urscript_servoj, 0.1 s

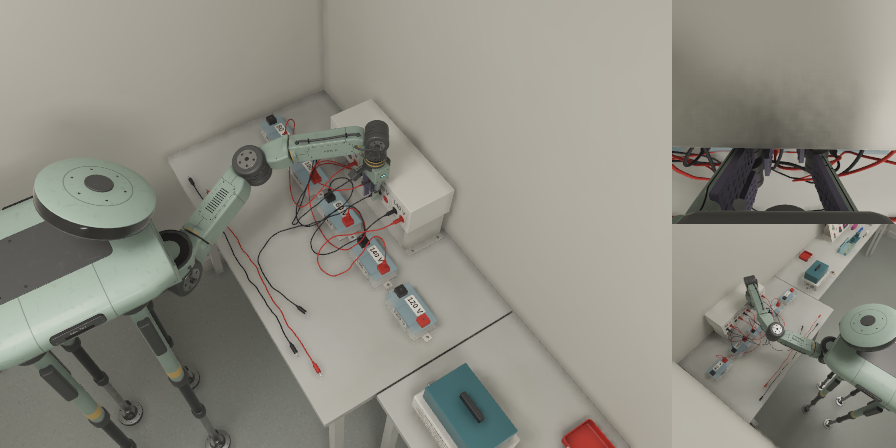R joints -29 109 86 58 -105 -103 -33, 853 -26 170, -1 0 -100, 2 -100 0, 19. Torso joints 589. Base. Camera 163 -962 1669, 29 49 -82, 86 -52 0
servoj([-0.4978, 1.9013, 1.5030, 1.0176, -1.8288, -1.8030, -0.5812])
rq_move(216)
set_torso([0.589])
set_base([0.000, 0.000, 0.0000])

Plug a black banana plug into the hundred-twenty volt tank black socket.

servoj([-0.4996, 1.9034, 1.5010, 1.0206, -1.8292, -1.8037, -0.5829])
rq_move(201)
set_base([0.000, 0.000, -0.0002])
